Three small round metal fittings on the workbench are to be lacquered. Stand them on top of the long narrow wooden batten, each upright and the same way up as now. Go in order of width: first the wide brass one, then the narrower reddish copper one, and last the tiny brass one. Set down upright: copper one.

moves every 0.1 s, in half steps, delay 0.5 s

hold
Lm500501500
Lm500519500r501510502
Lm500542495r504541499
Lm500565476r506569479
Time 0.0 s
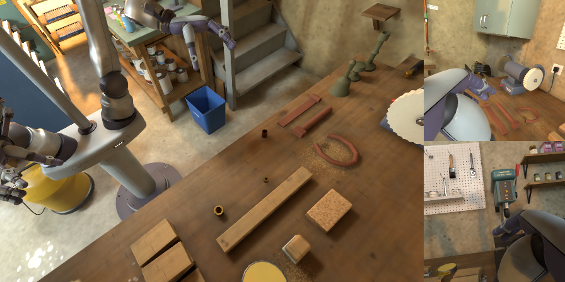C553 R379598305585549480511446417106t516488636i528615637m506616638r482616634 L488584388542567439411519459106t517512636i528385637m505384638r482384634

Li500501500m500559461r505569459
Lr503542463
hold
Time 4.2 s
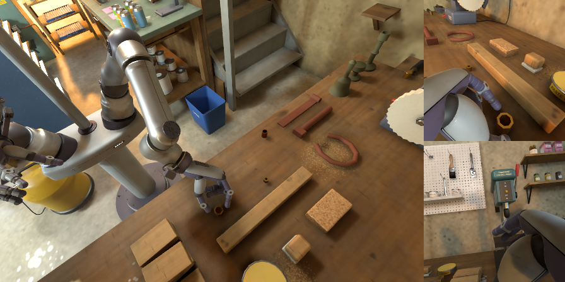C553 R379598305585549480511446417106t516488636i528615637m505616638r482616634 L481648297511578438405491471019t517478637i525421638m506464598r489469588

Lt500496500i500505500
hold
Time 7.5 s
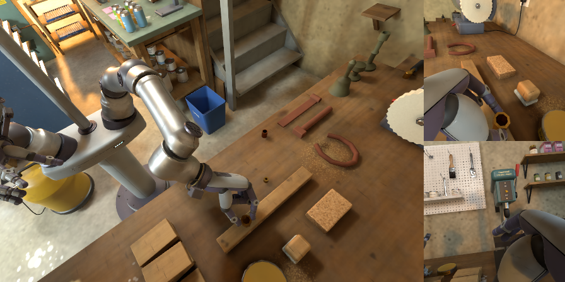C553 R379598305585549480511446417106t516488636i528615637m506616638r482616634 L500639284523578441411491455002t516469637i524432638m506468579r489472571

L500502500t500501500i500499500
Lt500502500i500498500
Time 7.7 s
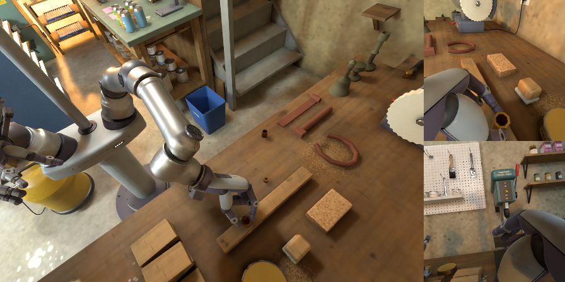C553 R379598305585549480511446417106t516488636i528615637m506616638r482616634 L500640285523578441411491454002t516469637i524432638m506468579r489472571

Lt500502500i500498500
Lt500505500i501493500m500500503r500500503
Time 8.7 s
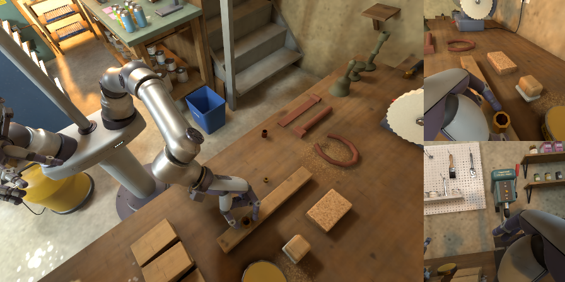C553 R379598305585549480511446417106t516488636i528615637m506616638r482616634 L500642285523578441411491454015t516476637i525422638m506467587r489472579

L508468595500492500500i500498500
L510478601501490502500
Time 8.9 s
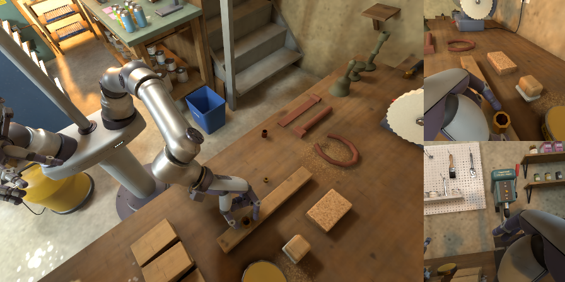C553 R379598305585549480511446417106t516488636i528615637m506616638r482616634 L500641285523578441411491454017t517476637i525422638m506465595r489470585

L514486606501490502500
L517494606501490502500
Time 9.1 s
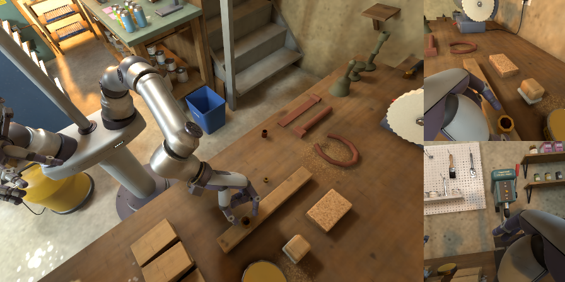C553 R379598305585549480511446417106t516488636i528615637m506616638r482616634 L499637289522578441412490454019t516478637i525420638m505464598r489469588

L518498608501488502500
L517502601501488502500
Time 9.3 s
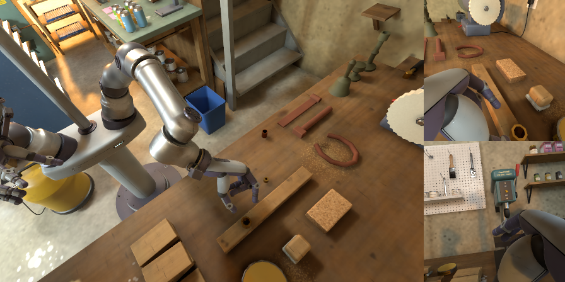C553 R379598305585549480511446417106t516488636i528615637m506616638r482616634 L500634296523578441412490453022t516480637i525418638m506464598r489469588

L519506602501488502500
L521508602501490502500
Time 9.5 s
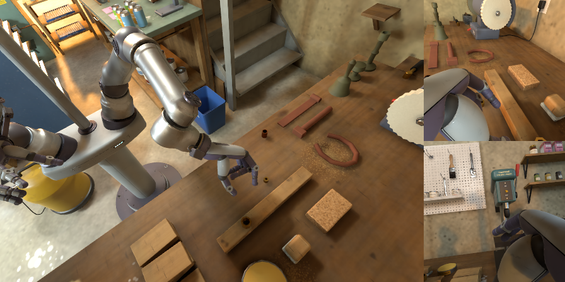C553 R379598305585549480512446417106t516488636i528615637m505616638r482616634 L501631307525578442414490450023t516480636i525417638m506463598r489469588

L523512601500490503500
L526516602500488503500
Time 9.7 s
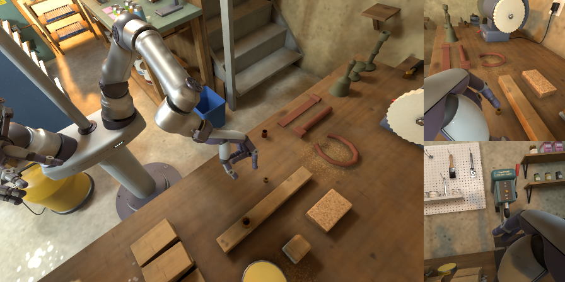C553 R379598305585549480512446417106t516488636i528615637m506616638r482616634 L504631321527578443417490446023t516480636i525417638m506463598r489469588

L528522598501490502500
L530526591500490500500
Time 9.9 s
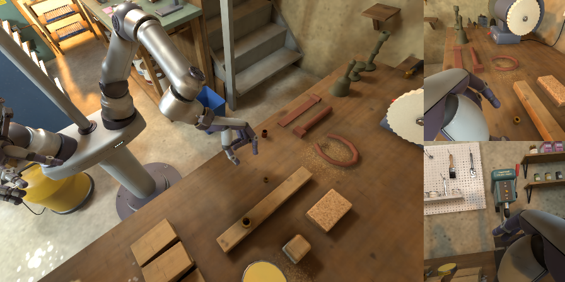C553 R379598305585549480512446417106t516488636i528615637m506616638r482616634 L506631333530578445419490442023t516480636i525417638m506463598r489469588

L533530568500492500500
L530532542501494502500
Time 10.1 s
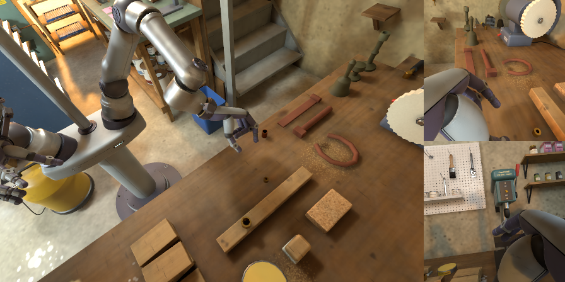C553 R379598305585549480512446417106t516488636i528615637m505616638r482616634 L508632344531578446421489439023t516480636i525417638m505463598r489469588

L519522518
L508508507502498499500
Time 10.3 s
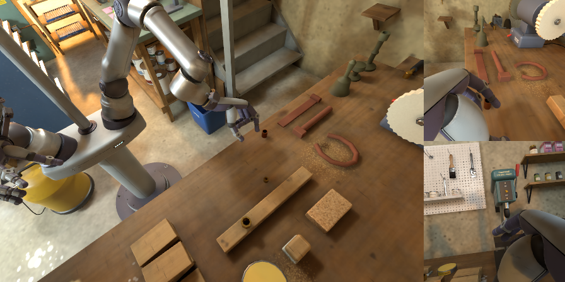C553 R379598305585549480512446417106t516488636i528615637m505616638r482616634 L511634355533578447424488436023t516480636i525417638m506463598r489469588

hold
hold
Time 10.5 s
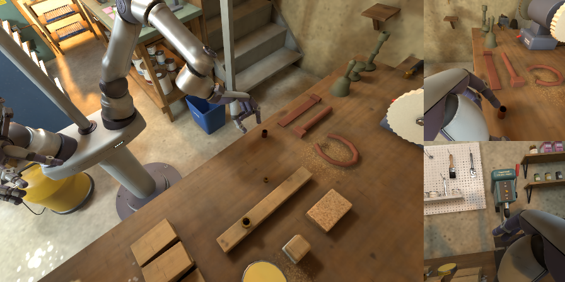C553 R379598305585549480512446417106t516488636i528615637m506616638r482616634 L514636362534578448426488434023t516480636i525417638m505463598r489469588

L510510490t500497500i500502500
L522522480t500495500i500504500
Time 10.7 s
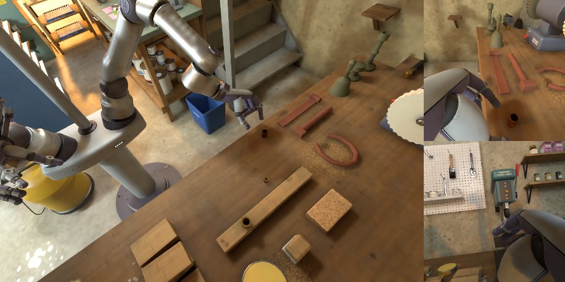C553 R379598305585549480511446417106t516488636i528615637m505616638r482616634 L518640368535578449427488432023t516480636i525417638m506463598r489469588

L528532474i500504500
L527530476499498498500t500496500i500504500
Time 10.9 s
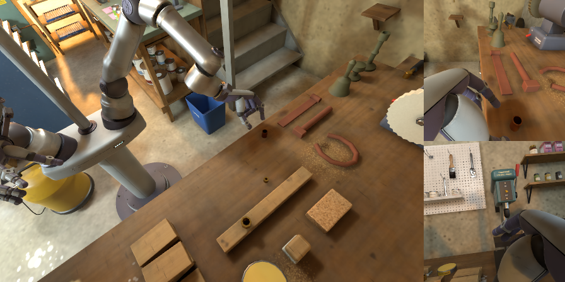C553 R379598305585549480511446417106t516488636i528615637m506616638r482616634 L518641368535578449428488432023t516480636i525417638m505463598r489469588

L522524480t500498500
L515516486t500494499i499506499m500502496r500501496
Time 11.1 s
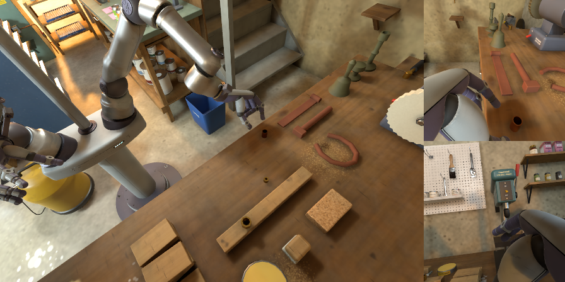C553 R379598305585549480511446417106t516488636i528615637m505616638r482616634 L518641368536578449428489432023t516480636i525417638m506463598r489469588

Lt500501500i500501500m500500501r500500501
L502502499t500497500i500504500m500501499r500500499
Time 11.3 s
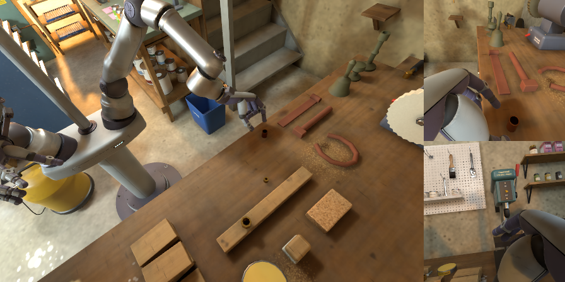C553 R379598305585549480511446417106t516488636i528615637m505616638r482616634 L521644365535578449428489432019t517477637i525420638m506463598r489469588

Lt500502501i500498501m500499502r500500502
Lr500500501
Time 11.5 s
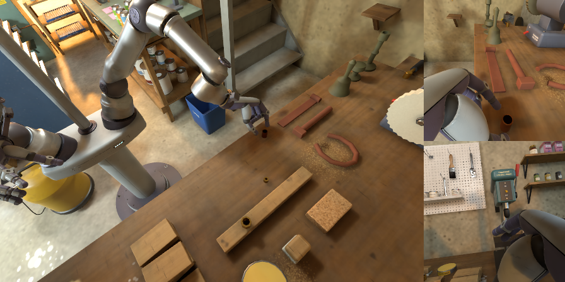C553 R379598305585549480511446417106t516488636i528615637m506616638r482616634 L523646363536578449428489432017t517475637i525422638m506463598r489469588

Lt500499500i500502500
Lt500495500i500505500
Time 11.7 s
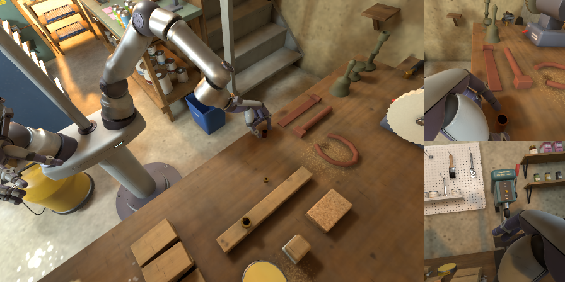C553 R379598305585549480511446417106t516488636i528615637m506616638r482616634 L525648362536578449428489431014t517474636i525424638m505464597r489469587

Li500506500
Lt500495500i500505500
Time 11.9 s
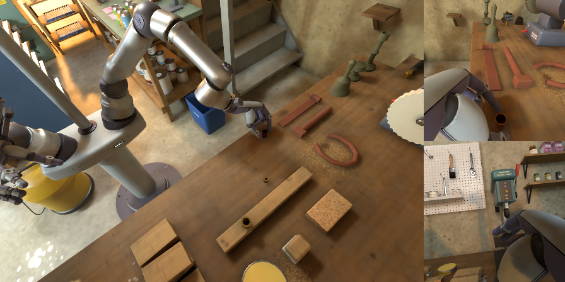C553 R379598305585549480511446417106t516488636i528615637m506616638r482616634 L525649361536578449428489431013t517474637i525425638m505464598r489470588

Lt500496500i500505500
Lt500496500i500505500
Lt500496500i500505500
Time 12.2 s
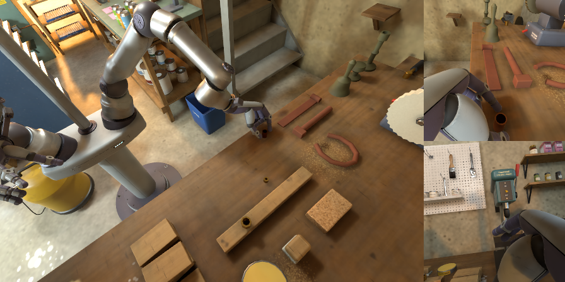C553 R379598305585549480511446417106t516488636i528615637m505616638r482616634 L525649361536578449428489431010t517472637i524427638m505464598r489470588

Lt500499500i500502500
Lt500496499i499505498m500501499r500500498
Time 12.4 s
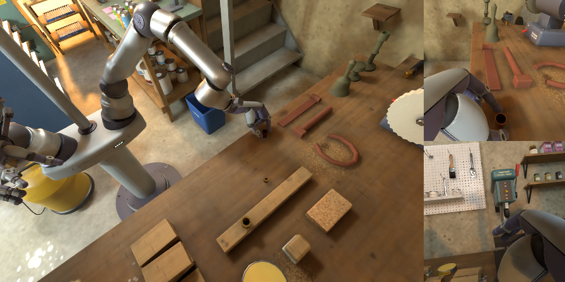C553 R379598305585549480511446417106t516488636i528615637m506616638r482616634 L525649361536578449428489431005t517469637i524430638m505464598r489470588

Lt500492497i499509496m500502495r500501495
L499498498t501489497i499510496
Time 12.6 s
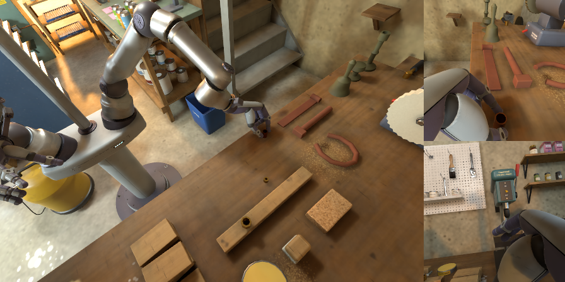C553 R379598305585549480511446417106t516488636i528615637m506616638r482616634 L525649361536578449428489431003t517467637i524433638m506464598r489470588

L499484496m500502495r500501495
L499468488t502489497i499509497m500502495r500501495
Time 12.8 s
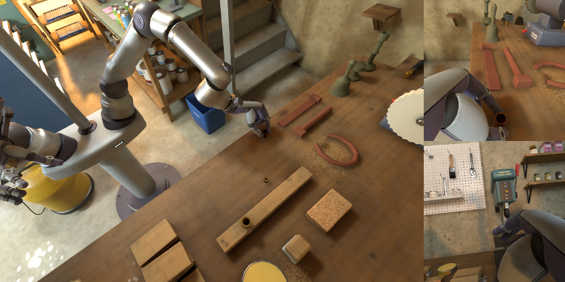C553 R379598305585549480511446417106t516488636i528615637m506616638r482616634 L525648361536578449428489431001t517466637i524434639m505464598r489470588

L497456470500502500500m500502495r500501495
L495452448500504500500m500502495r500501495
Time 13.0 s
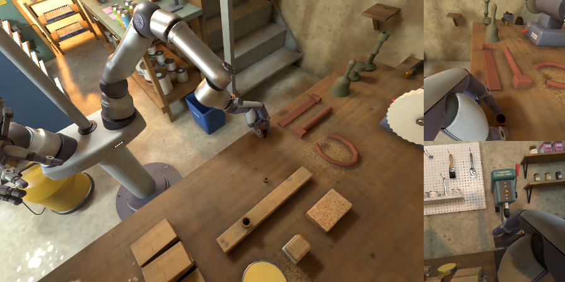C553 R379598305585549480511446417106t516488636i528615637m505616638r482616634 L525648361536578449428489431000t517466637i524435638m505464598r489470587

L492456425500506500500m500501495r500501495
L490466409500508500500i499510497m500501495r500501495
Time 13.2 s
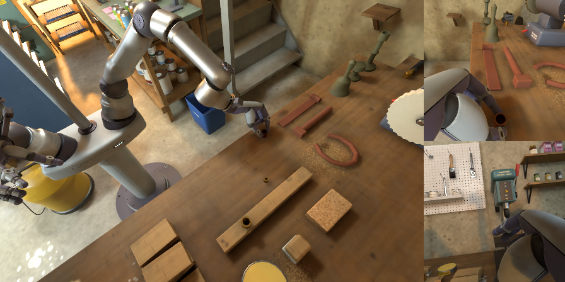C553 R379598305585549480511446417106t516488636i528615637m505616638r482616634 L525647361536578449428489431000t516466637i524436638m506465593r489471583

L488476403500508500500m500501495r500500495
L488482403500508500500m500501495r500500495
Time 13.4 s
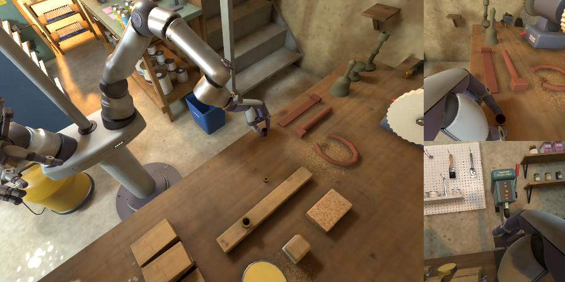C553 R379598305585549480511446417106t516488636i528615637m505616638r482616634 L525644359536578449428489431000t516465636i524436638m506466591r489471580

L488488400500508500500m500501495
L488494400499508498500
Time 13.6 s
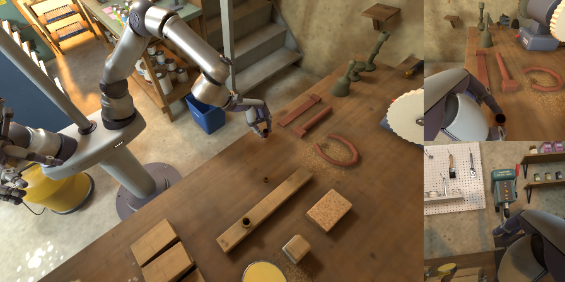C553 R379598305585549480511446417106t516488636i528615637m505616638r482616634 L524639353536578448427489433000t516465636i524435638m505467589r489472577

L488500400499506498500m500500497
L490502402500506500500
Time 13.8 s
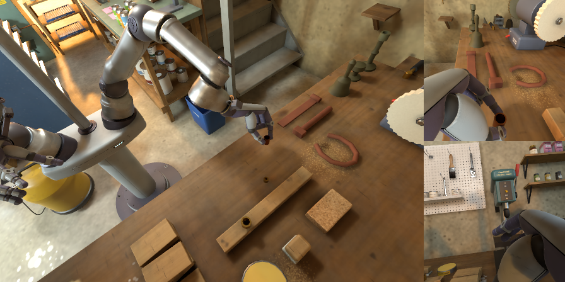C553 R379598305585549479511446417106t516488636i528615637m506616638r482616634 L523635342534578448425489435000t516465636i524435638m506468586r489472574

L489506405500506500500
L491508413499506498500
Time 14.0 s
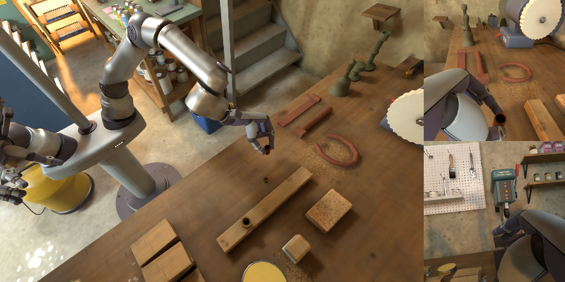C553 R379598305585549479511446417106t516488636i528615637m505616638r482616634 L521633332532578447423489437000t516465636i524435638m505468583r489472571

L490512429499506498500
L494510449
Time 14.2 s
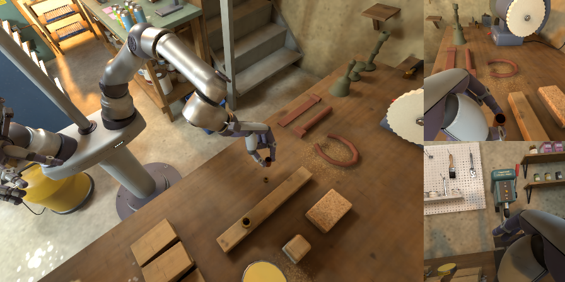C553 R379598305585549479511446417106t516488636i528615637m506616638r482616634 L520633321531578446421489439000t516465636i524435638m505469580r489472570

L496506472
hold
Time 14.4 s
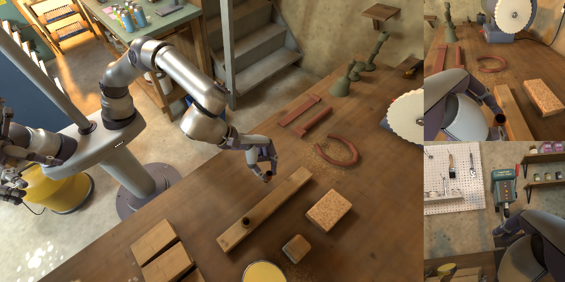C553 R379598305585549479511446417106t516488636i528615637m505616638r482616634 L519633310529579446420489441000t516465636i524435638m505469579r489472570

hold
hold
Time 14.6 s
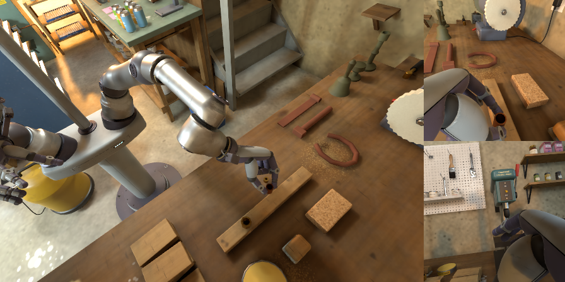C553 R379598305585549479511446417106t516488636i528615637m506616638r482616634 L517635301528578445419489443000t516465636i524435638m505468579r489472570

L500510500
L499518498
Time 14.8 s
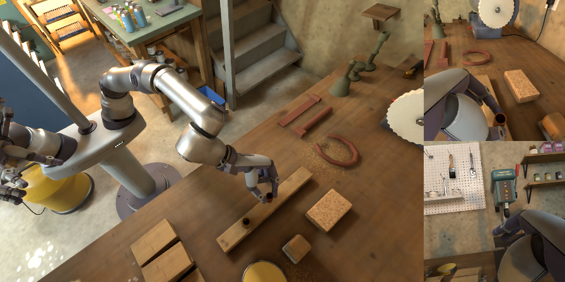C553 R379598305585549480511446417106t516488636i528615637m506616638r482616634 L516636296528578445418489443000t516465636i524436638m506468579r489472570

L499522498498500501500
L499518498
L498514501
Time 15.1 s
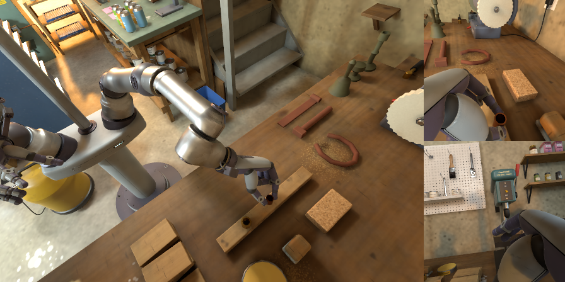C553 R379598305585549480511446417106t516488636i528615637m506616638r482616634 L516636296528578444418489443000t516465636i524436638m505468579r489472570

L497508500t502493498i499508497
L500504500t501498499i500503499
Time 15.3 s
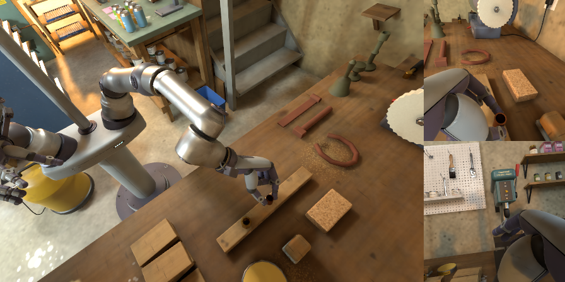C553 R379598305585549480511446417106t516488636i528615637m505616638r482616634 L516637296528578444418489443000t516465636i524436638m506468579r489472570

Lt500501500i500499500
Lt500501500i500498500
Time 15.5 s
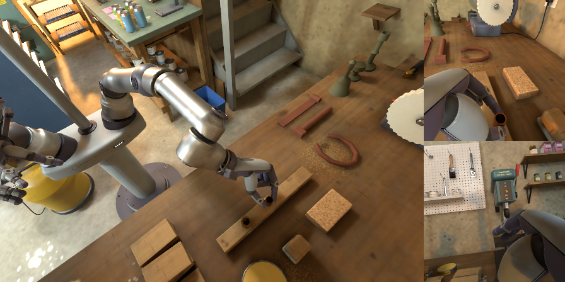C553 R379598305585549480511446417106t516488636i528615637m505616638r482616634 L516639296528578444418488443000t516465636i524435638m505468579r489472570

L500500500t500501500i500498500
Lt500502500i500498500
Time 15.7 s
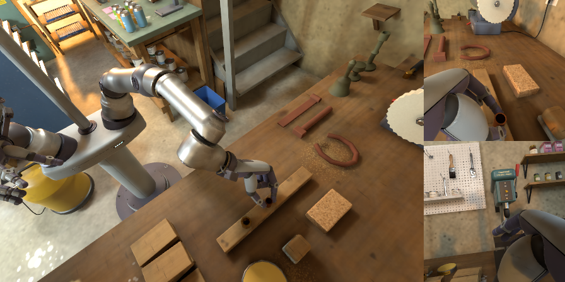C553 R379598305585549480511446417106t516488636i528615637m506616638r482616634 L516641296528578444418488443000t516465636i524435638m505468579r489472570

Lt500505500i500493500m500500503r500500503
Lt501507500i501491500m500498510r500499510
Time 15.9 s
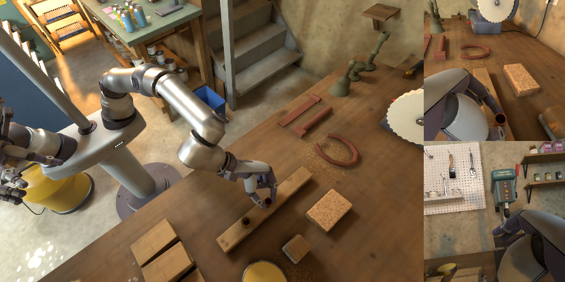C553 R379598305585549480511446417106t516488636i528615637m505616638r482616634 L516641296528578444418488443000t516466636i524435638m505468579r489472570

Lt501505500m500498510r500499512
Lm500497510r500498511
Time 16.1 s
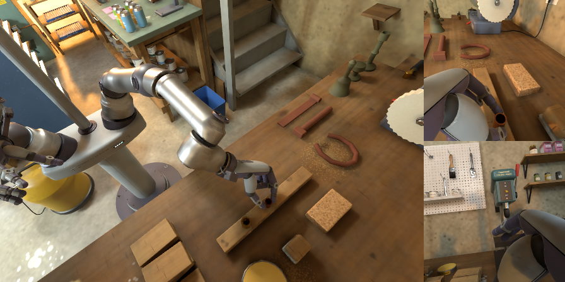C553 R379598305585549480511446417106t516488636i528615637m506616638r482616634 L516641296528578444418488443000t516467636i524434638m506469579r489472570

L500498503m500497510r500498508
L497486515m500497508r500498506
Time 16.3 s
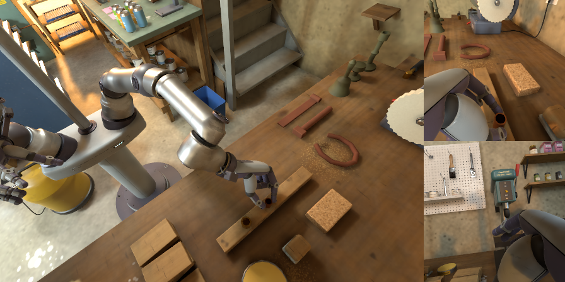C553 R379598305585549480511446417106t516488636i528615637m505616638r482616634 L516641296528578444418488443001t516468636i524432638m506469579r489472570

L492472532t500503500i500497500m500498506
L488470560500502500500t500505500i500495500
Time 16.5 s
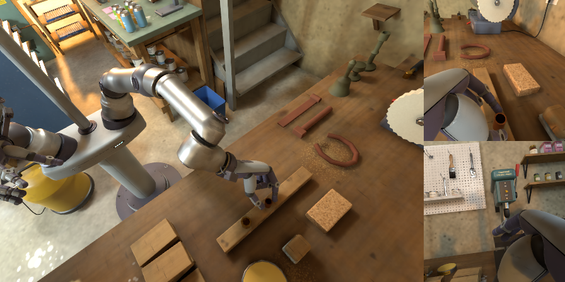C553 R379598305585549480511446417106t516488636i528615637m505616638r482616634 L516641296528578444418488443009t516472636i525426638m505468585r489472576

L488482585500504500500
L492500600500506500500
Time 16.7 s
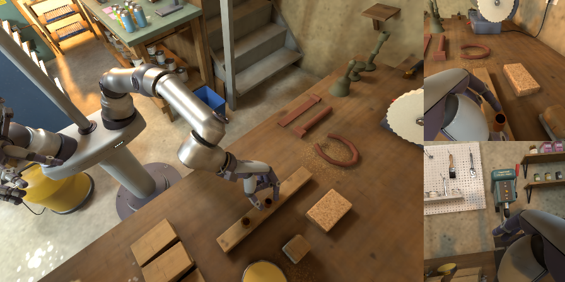C553 R379598305585549480511446417106t516488636i528615637m505616638r482616634 L516641296528578444418488443012t516473636i525424638m505466591r489471583

L495516601500508503500
L502530577500508503500
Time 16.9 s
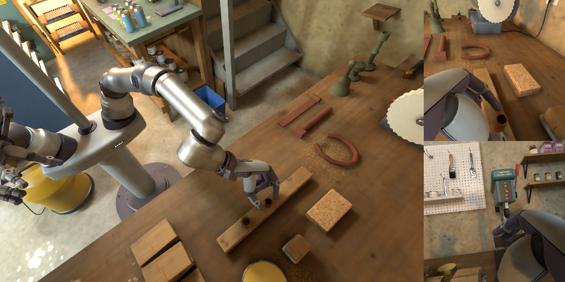C553 R379598305585549480511446417106t516488636i528615637m505616638r482616634 L516639298528578444418488443013t516473636i525424638m506464597r489470587

L507536545
L506526518501502502500
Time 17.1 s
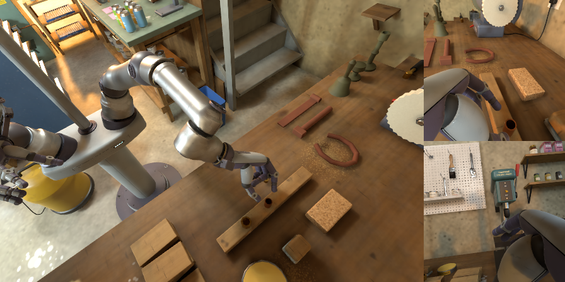C553 R379598305585549480511446417106t516488636i528615637m505616638r482616634 L514636305528578443418488444018t516477636i525420638m506464598r489469588

hold
L500502500
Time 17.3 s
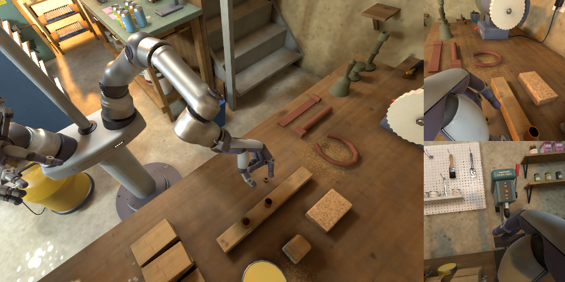C553 R379598305585549480512446417106t516488636i528615637m506616638r482616634 L514637316526577442416488446020t516478636i525419638m505464598r489469588

hold
L502502499t500498500i500503500
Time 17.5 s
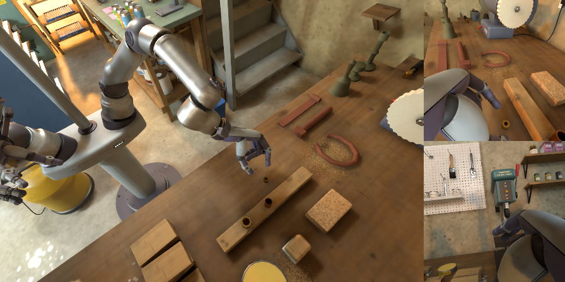C553 R379598305585549480511446417106t516488636i528615637m505616638r482616634 L514640323524577441415487449020t516478636i525419638m506464598r489469588

L507512489t500495500i499505500
L514524479
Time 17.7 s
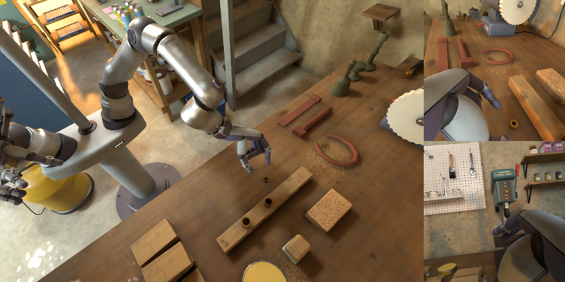C553 R379598305585549480511446417106t516488636i528615637m505616638r482616634 L515642325524577441415487449020t516478636i525419638m505464598r489469588

L519530472503500500500i500504500
L519528472t500499500
L514522479t500495499i499506498m500501497r500501497
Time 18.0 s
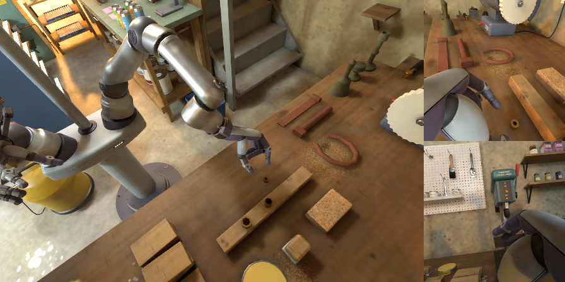C553 R379598305585549480511446417106t516488636i528615637m506616638r482616634 L515642325523578442415487449020t516478636i525419638m506464598r489469588

L509516485t500502500i500501500m500500501r500500501
Lt500498500i500503500m500500499r500501500
